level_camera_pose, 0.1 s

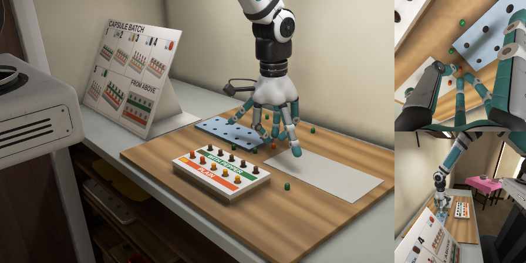R 145 405 835, 0 100 0, 84 0 55, 19, tips 0 -18 147, 111 -36 131, 10 14 146, -10 14 146, -109 -36 133. Base. Camera 451, -3 41 91, 100 8 0
R536601459500600500584500555019t500500500i500500500m500500500r500500500l500500500 B500500500

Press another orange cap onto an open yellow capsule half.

R536605459500600500584500555013t500506497i500499500m498497498r502497498l498500498
